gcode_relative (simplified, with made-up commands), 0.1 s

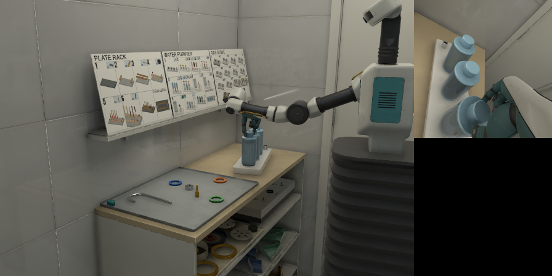R 572 -360 205, 0 0 -100, -49 -87 0, 26, tips 16 19 124, 15 75 126, 6 45 63, -10 43 56, -22 42 51. Base. Camera 85 1544 654, 34 -91 -24, -94 -35 0

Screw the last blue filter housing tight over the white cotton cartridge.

G91 G1 X0.0 Y0.0 Z0.0 A0.1 B-0.1 C9.1 S27.5
M100 (middle) 0.0 -0.5 1.6
M100 (ring) 0.1 -0.6 1.2
